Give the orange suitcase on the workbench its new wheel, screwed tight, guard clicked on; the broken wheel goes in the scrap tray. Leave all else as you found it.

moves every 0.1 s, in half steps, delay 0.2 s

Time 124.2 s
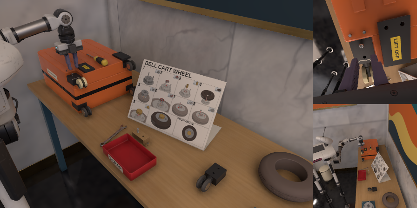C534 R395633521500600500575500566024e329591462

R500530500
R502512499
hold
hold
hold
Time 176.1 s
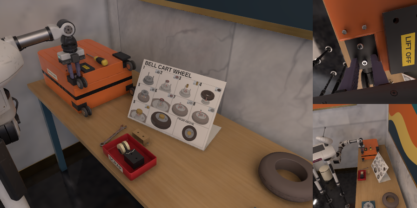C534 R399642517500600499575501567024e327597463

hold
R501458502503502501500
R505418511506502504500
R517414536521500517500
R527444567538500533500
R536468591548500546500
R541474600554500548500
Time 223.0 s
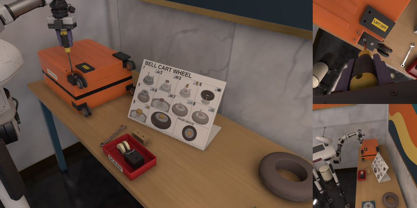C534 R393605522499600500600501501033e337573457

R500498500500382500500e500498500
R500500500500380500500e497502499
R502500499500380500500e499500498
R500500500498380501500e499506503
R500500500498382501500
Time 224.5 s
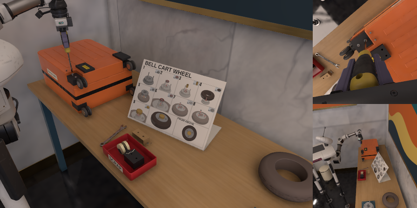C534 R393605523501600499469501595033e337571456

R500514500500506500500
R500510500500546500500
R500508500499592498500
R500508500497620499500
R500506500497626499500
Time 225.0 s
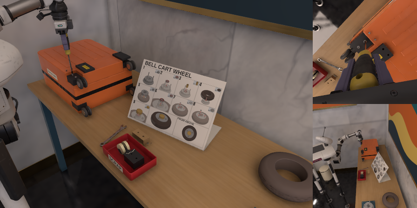C534 R393608523500600500488500599033e336573456

R500508500500626500500
R500508500499626498500e496538520
R498508501499626498500
R498508501497626499500
R500508500498626501500
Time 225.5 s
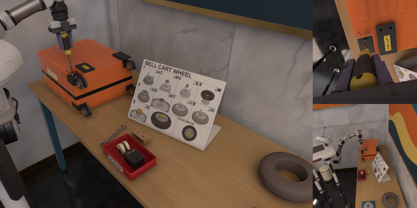C534 R393608523500600500581500559033e335580460

R500508500498626501500e501512506
R501508502498626501500e497506499
R498508501497626499500e499508503
R501508502498626501500e496504497
R501508502500626500500e497500499
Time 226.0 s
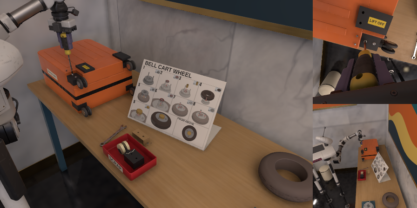C534 R393608523499600500590501457033e335584462

R501508502500626500500e497508504
R501508502499626498500e496506500
R501508502500624500500e496500497
R500508500500624500500
R500508500500626500500e496508502
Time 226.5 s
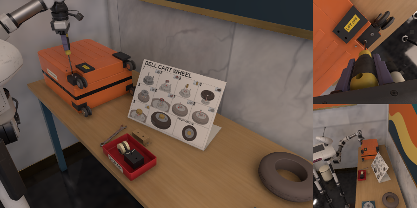C534 R393608523499600501505501400033e335585463

R501508502499626498500e496504500
R501508502499626498500e496506502
R501508502500626500500e498502501
R500508500500626500500e497500499
R500508500500626500500e496508502
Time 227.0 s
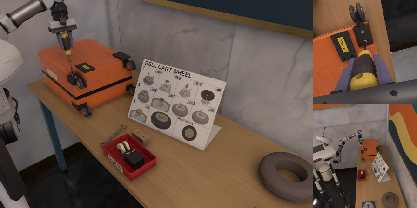C534 R393608523500600501415501448033e335585462

R500508500499626498500
R500508500499618498500
R500508500499578498500
hold
hold
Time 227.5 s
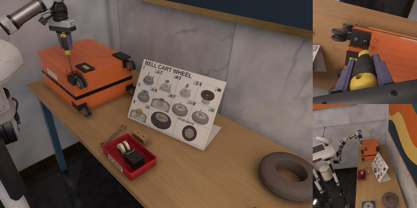C534 R393608523501600501411500546033e335587463

hold
R503500501497502499500
R503492501497496499500
R503490501500454500500
R502492499500406500500
R498498501500376500500
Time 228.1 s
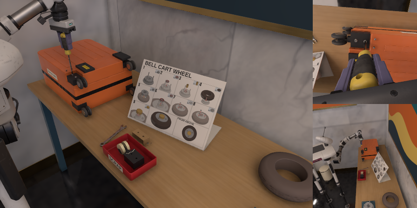C534 R393608523501600500414501551033e335587464

R498500501500372500500
R498498501500372500500
R500498500500372500500
R499498503500370500500
R500500500500370500500e503468483
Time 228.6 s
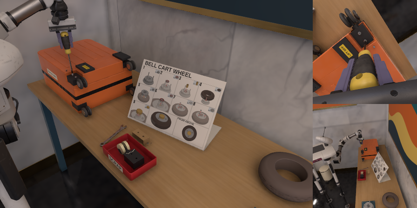C534 R393607523500600501409501459033e335582461

R498500501500370500500
R498500501500372500500
R498500501500372500500e503492496
R500498500500370500500
R499500498500370500500e501504502
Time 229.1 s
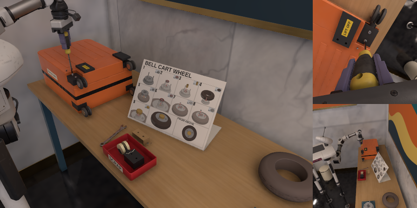C534 R393607523499600501496501400033e336575458

R499498498500370500500
R499500498500372500500e499506503
R498498501500372500500
R500500500500372500500e498508505
R500498500500370500500
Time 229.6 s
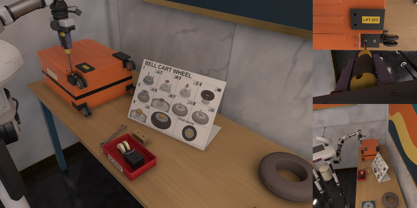C534 R393607523499600500588501453033e337574457

R501500497500370500500e498502501
R499500498498370501500e500500500
R501500497498370501500e499506503
R502502499500378500500e499504503
R502510499500420500500
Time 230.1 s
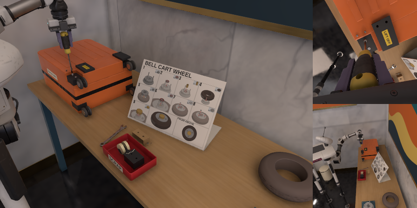C534 R393607523500600499582501558033e336574457

R500516500500474500500
R498514501500544500500
R500510500500596500500
R498510501498624501500
R499510503498630501500
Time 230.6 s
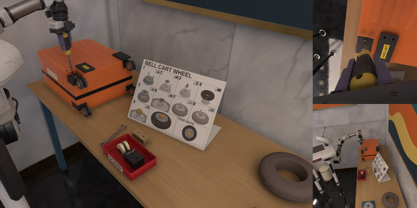C534 R393608523500600500547500588033e335576458

R499510503497632499500e500522513
R499510503498632501500
R500510500500632500500
R500510500500630500500
R499510503500630500500
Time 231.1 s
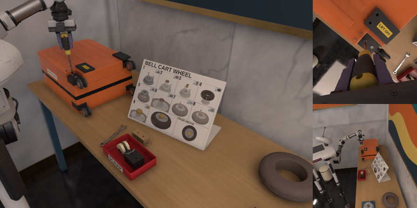C534 R393608523499600500600501500033e335581461

R499510503498632501500e499508503
R501510502498632501500e498504501
R501510502500632500500e496504500
R501510502500630500500e498500501
R501510502500630500500e496506502
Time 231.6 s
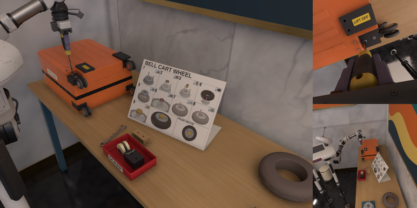C534 R393608523499600501545501411033e335584462

R501510502500632500500e496506500
R501510502500632500500e498502501
R501510502499632498500e496508502
R501510502499630498500e496506500
R501510502500632500500e498502501
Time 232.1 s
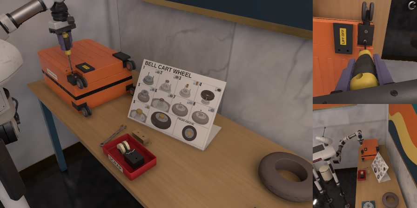C534 R393608523500600501440501420033e335584462

R502510499500632500500e497510504
R502510499500632500500e498522510
R500510500499622498500e499526512
R500510500497582499500
hold
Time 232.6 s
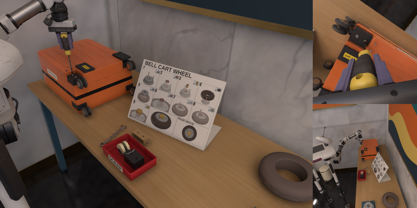C534 R393608523500600501402500518033e335586463

hold
hold
R500500500497504499500
R501492502497496499500
R503490501498454501500
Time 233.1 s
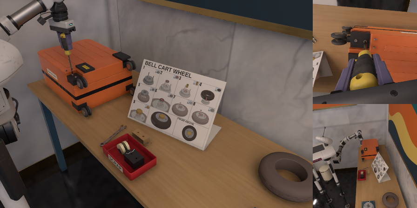C534 R393608523501600501414500551033e335588464

R502492499500406500500
R500498500500378500500
R498500501500372500500
R498500501500370500500
R500500500500370500500
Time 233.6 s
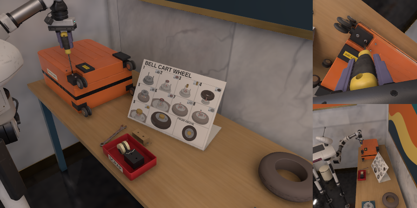C534 R393607523501600500400501491033e335585463

R498498501500370500500
R501498502500372500500
R500498500500372500500
R498500501500372500500
R498500501500370500500e504488494
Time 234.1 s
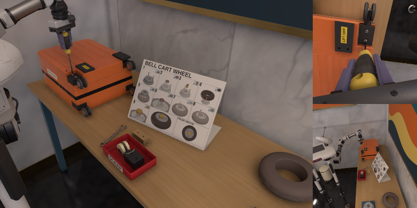C534 R393607523500600501464501407033e335578459

R498500501500370500500
R500500500500370500500e501502502
R499498498500372500500
R499500498500372500500e499504503
R499500498500370500500e500500500
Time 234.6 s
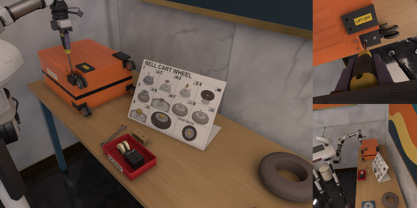C534 R393607523499600500568501426033e336574457

R500500500500370500500e500508504
R500500500500370500500e500498500
R499500498498372501500e500498500
R499500498498372501500e499498498
R502500499500370500500e500502500
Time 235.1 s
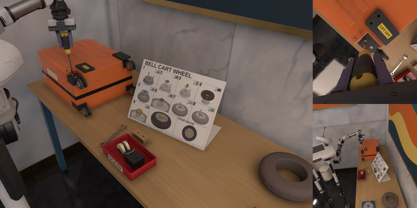C534 R393607523499600500596501528033e336575458

R502500499500378500500e498506501
R502508499500420500500
R500516500500474500500
R498516501500542500500
R498512501500596500500
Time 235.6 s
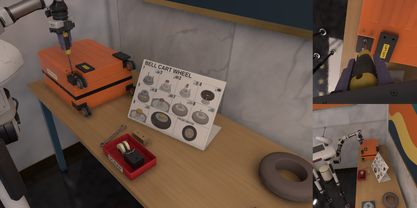C534 R393608523500600499537500593033e336575458

R498510501498624501500
R499510503498630501500e497524512
R499510503498632501500e499522512
R499510503500632500500
R500510500500632500500
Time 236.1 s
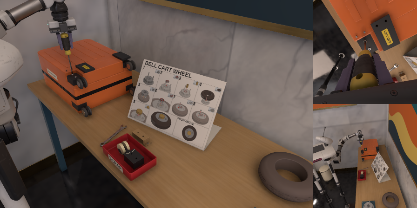C534 R393608523500600500594501534033e335580460

R501510502500630500500
R501510502500632500500e499516507
R501510502498632501500e498504501
R501510502500632500500e496508502
R501510502500630500500e495514503
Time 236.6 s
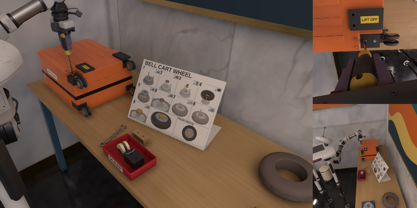C534 R393608523499600500572501430033e335584462

R501510502500630500500e496504500
R501510502500632500500e496506500
R501510502500632500500e496504500
R501510502497632499500e497504499
R501510502498632501500e496508502
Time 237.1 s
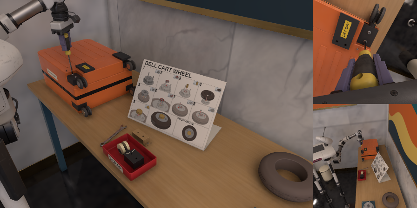C534 R393608523499600502469501405033e335585462

R502510499500632500500e496506500
R502512499500630500500e495504498
R500512500499630498500e496510502
R501512502497632499500e500522509
R501512502498624501500
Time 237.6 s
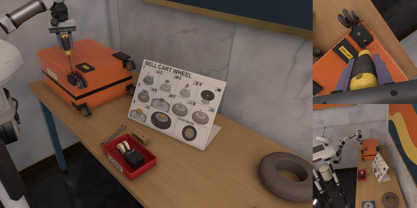C534 R393608523500600502401501485033e334585462

R502512499498582501500
R500512500499536498500
hold
hold
hold
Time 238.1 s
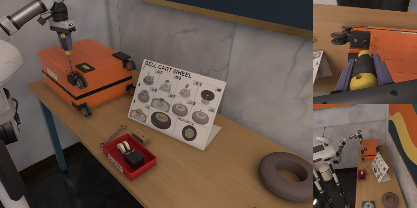C534 R393608523501600501414500551033e335588464

R503500501498502501500
R503492501498496501500
R501490502497454499500
R500492500499406498500
R500498500500378500500
R500500500500372500500
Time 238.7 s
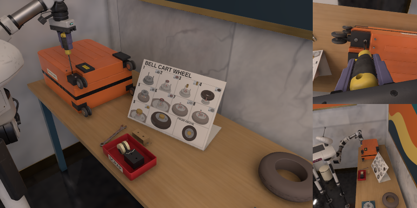C534 R393607523501600500409501542033e336587464

R500498500500372500500
R498498501500370500500
R498500501500370500500
R500500500500370500500
R500498500500372500500
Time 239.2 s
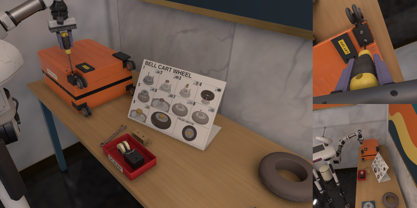C534 R393607523500600501420501440033e335581461

R498498501500372500500
R498500501500372500500e505488496
R498500501500370500500
R500500500499370498500e502502504
R499498498500370500500
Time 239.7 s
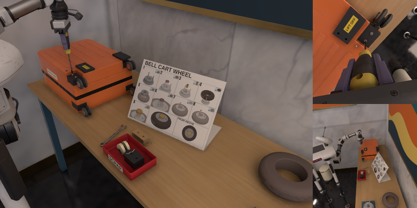C534 R393607523499600501518501402033e336575457

R499500498500372500500e500504504
R499500498498372501500e501500502
R500500500500370500500e501502502
R500500500500370500500e502498499
R501500497500370500500e498502501
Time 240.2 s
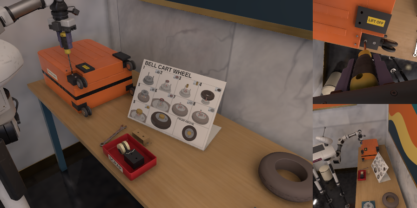C534 R393607523499600500596501473033e336575458

R501500497500372500500e498502501
R500500500500372500500e498502501
R500502500500378500500e498504501
R500508500498420501500
R500516500498474501500
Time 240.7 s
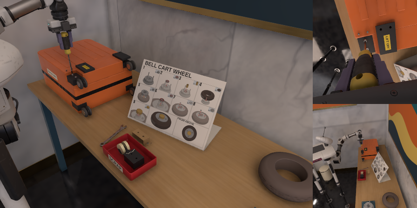C534 R393607523500600499567501574033e336575457

R500514500500542500500
R500512500500594500500
R498510501498624501500
R499510503498632501500e497524512
R498510501499632498500
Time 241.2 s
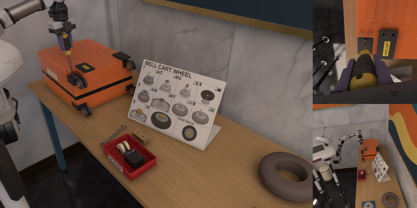C534 R393608523500600500563500578033e335577458

R498510501500632500500
R501510502500630500500
R501510502498630501500
R501510502498632501500e502516510
R499510503500632500500e498504501
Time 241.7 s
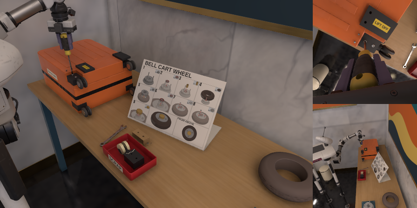C534 R393608523499600500598501479033e335583462

R499510503500632500500e496508502
R501510502500630500500e498512505
R501510502500632500500e498500501
R501510502500632500500e496504500
R501510502500632500500e496506500
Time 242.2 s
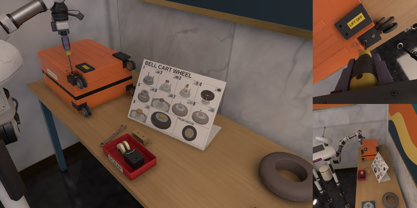C534 R393608523499600501524501403033e335585463

R501510502500630500500e498502501
R501510502500630500500e496508502
R500510500500632500500e496504500
R502510499500632500500e497502499
R502510499500632500500e496508502
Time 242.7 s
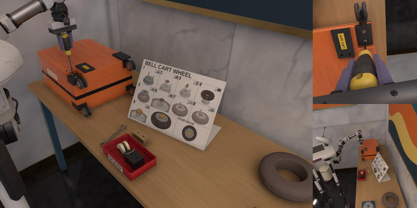C534 R393608523500600501424501435033e335585462

R501510502498632501500
R501510502497624499500
R500510500497582499500
R500510500499536498500
hold
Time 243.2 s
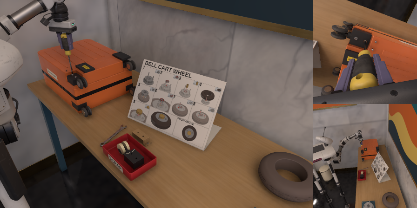C534 R393608523500600501408500538033e335587464

hold
R502500499
R502492499498494501500
R502492499498454501500
R500492500500408500500
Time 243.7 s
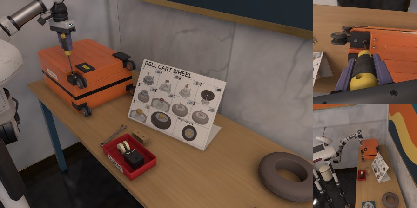C534 R393608523501600501414500552033e335588464

R499498503500378500500
R501500502500372500500
R501500502500370500500
R500498500500370500500
R498498501500370500500
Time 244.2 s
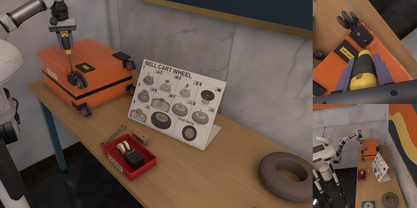C534 R393608523500600501405500469033e335584462

R498500501500372500500
R498500501500372500500e502466481
R498500501500370500500
R499498498500370500500e503486492
R499498498500372500500
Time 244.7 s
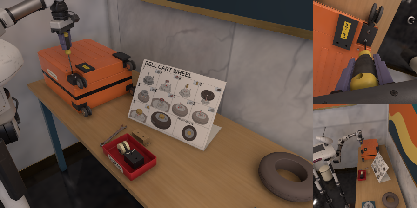C534 R393608523499600500485500401033e336577459

R500500500500372500500e500508504
R498498501500370500500
R500500500500370500500e500506504
R497500499500370500500e500498500
R501500497500372500500e498502501
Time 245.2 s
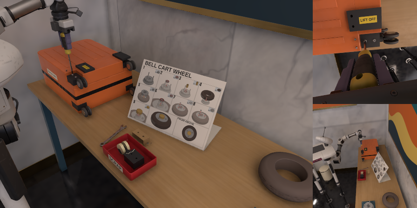C534 R393607523499600500582501443033e336575458

R499500498498372501500e500498500
R502500499498372501500e503500501
R500500500498370501500e500502500
R502500499500370500500e497502499
R501500497500378500500e496504502
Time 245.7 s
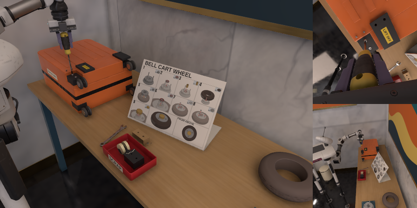C534 R393608523500600499588501548033e336575458

R500510500500420500500
R500516500500474500500
R498514501500542500500
R500512500498596501500
R499510503498624501500
